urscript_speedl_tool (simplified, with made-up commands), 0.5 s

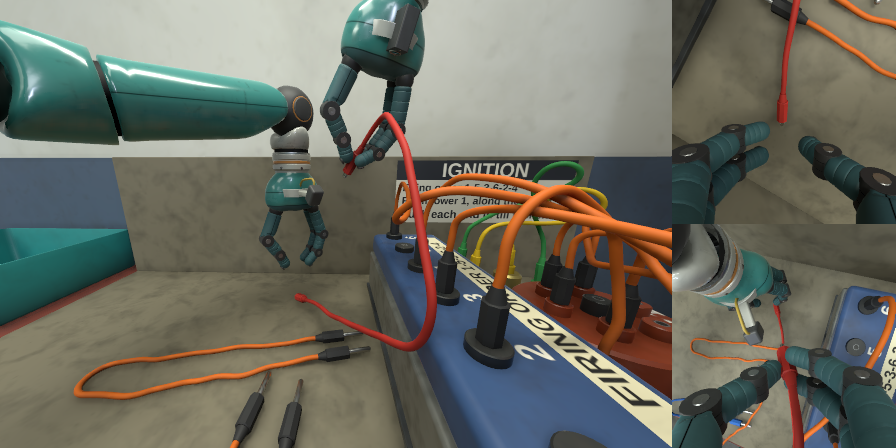R 23 -21 296, -25 95 20, 94 18 29, 0, tips 0 -9 144, 12 9 147, -12 7 145. L -71 149 371, 0 100 0, -85 0 -53, 23, tips 0 21 145, 12 -20 147, -12 -20 147. Base. Head -4 13. Camera 1069, 0 23 97, 100 0 0

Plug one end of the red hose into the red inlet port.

right: speedl(in_tool([0.000, 0.000, 0.000, 0.00, 0.00, 0.00]), a=5)
right: rq_move(255)
right: set_thumb([0.000, 0.000, 0.000])
right: set_index([0.000, 0.000, 0.000])
right: set_middle([0.000, 0.000, 0.000])
left: speedl(in_tool([0.000, 0.000, 0.000, 0.00, 0.00, 0.00]), a=5)
left: rq_move(207)
left: set_thumb([0.000, 0.000, 0.000])
left: set_index([0.000, 0.000, 0.000])
left: set_middle([0.000, 0.000, 0.000])
set_base([-0.037, 0.037, 0.000])
set_head([0.00, 0.00])
